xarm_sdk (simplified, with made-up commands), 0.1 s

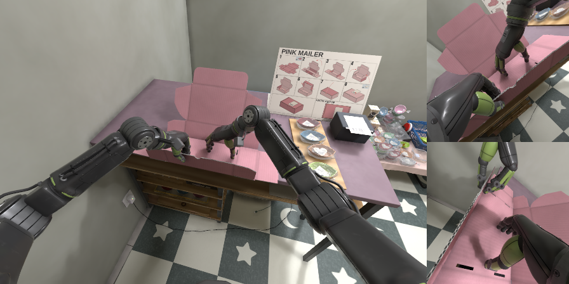R 566 1 825, 0 0 -100, 37 93 0, 80, tips 15 -1 124, 21 94 125, 4 94 126, -13 95 121, -28 95 107. L 500 127 868, -2 -14 -99, -92 38 -4, 1, tips 15 -38 125, 20 -55 126, 3 -53 125, -13 -50 122, -27 -51 109. Base. Head 3 46. Camera 78 5 1368, 71 3 -71, 5 -100 0
right.set_servo_cartesian([566.1, 0.6, 825.3, -179.8, 0.0, 158.5])
right.set_gripper_position(706)
right.move_thumb(14.8, -0.8, 124.4)
right.move_index(21.1, 94.0, 125.4)
right.move_middle(4.0, 93.9, 125.8)
right.move_ring(-12.6, 94.8, 121.3)
right.move_little(-27.8, 95.3, 106.5)
left.set_servo_cartesian([499.8, 126.7, 867.6, -177.7, -8.0, -112.9])
left.set_gripper_position(12)
left.move_thumb(15.4, -37.7, 124.7)
left.move_index(20.1, -55.4, 125.8)
left.move_middle(3.4, -52.8, 125.4)
left.move_ring(-12.9, -49.5, 121.8)
left.move_little(-27.1, -50.6, 109.3)
base.move(0.0, 0.0, 0.0)
head.move(2.9, 45.8)

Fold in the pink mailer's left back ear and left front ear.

right.set_servo_cartesian([564.4, -0.7, 813.3, -179.9, 0.1, 158.6])
right.move_thumb(15.1, 0.1, 124.4)
right.move_index(21.2, 93.8, 125.5)
right.move_middle(3.9, 93.7, 125.0)
right.move_ring(-12.6, 94.6, 121.3)
left.set_servo_cartesian([504.4, 131.3, 892.9, -177.8, -7.2, -112.9])
left.set_gripper_position(224)
left.move_thumb(15.4, -21.6, 123.8)
left.move_index(20.1, -73.5, 125.3)
left.move_middle(3.4, -66.8, 124.4)
left.move_ring(-14.0, -71.7, 122.3)
left.move_little(-27.1, -71.7, 109.8)
base.move(0.1, 0.1, 0.0)
